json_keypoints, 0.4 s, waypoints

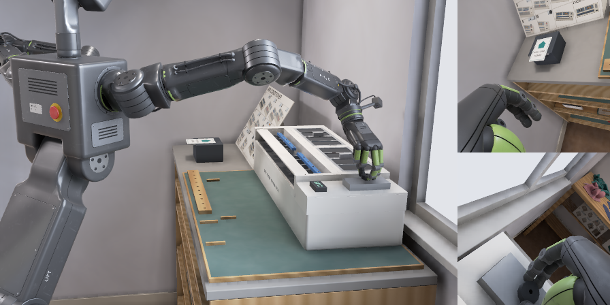R 419 -680 198, -1 0 -100, -49 -87 1, 20, tips 13 29 124, 23 64 125, 6 64 125, -10 43 56, -22 41 51. L 411 250 249, 1 1 -100, -100 1 -1, 47, tips 15 -16 125, 24 -78 126, 6 -78 126, -10 -40 66, -21 -39 59. Base. Camera -948 -1238 639, 78 57 -26, 59 -80 1
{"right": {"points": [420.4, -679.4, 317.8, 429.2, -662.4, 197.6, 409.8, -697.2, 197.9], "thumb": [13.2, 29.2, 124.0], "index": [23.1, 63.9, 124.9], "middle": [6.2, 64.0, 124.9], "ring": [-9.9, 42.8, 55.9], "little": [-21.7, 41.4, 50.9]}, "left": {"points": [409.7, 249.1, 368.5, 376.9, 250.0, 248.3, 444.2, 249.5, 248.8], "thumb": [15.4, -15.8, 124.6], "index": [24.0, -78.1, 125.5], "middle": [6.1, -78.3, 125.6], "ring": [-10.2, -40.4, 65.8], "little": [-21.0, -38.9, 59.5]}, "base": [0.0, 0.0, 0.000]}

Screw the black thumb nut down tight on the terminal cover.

{"right": {"points": [419.3, -680.8, 319.2, 426.2, -670.3, 199.3, 412.1, -690.7, 199.2], "thumb": [17.2, 49.0, 117.1], "index": [21.9, 56.1, 122.4], "middle": [6.1, 57.0, 121.8], "ring": [-10.1, 43.1, 55.7], "little": [-21.3, 41.4, 50.9]}, "left": {"points": [408.4, 248.5, 369.3, 375.7, 249.3, 249.1, 442.9, 248.8, 249.6], "thumb": [15.3, -15.4, 124.5], "index": [24.0, -78.6, 125.5], "middle": [6.0, -79.0, 125.7], "ring": [-10.3, -40.5, 65.7], "little": [-20.6, -38.9, 59.4]}, "base": [-0.1, -0.1, 0.000]}
